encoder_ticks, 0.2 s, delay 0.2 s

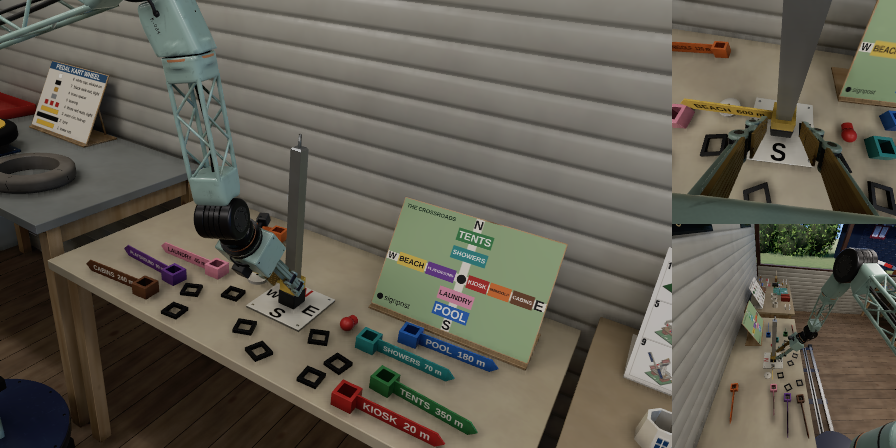R joints 70 63 106 98 38 17, 504 -686 92, 65 0 -76, -1 -100 0, 66. Torso joints 239. Camera -446 -1371 839, 78 45 -44, 53 -84 8
2839,2763,3258,3160,2476,2237,66,239

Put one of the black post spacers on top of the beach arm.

2896,2749,3211,3058,2474,2345,66,239
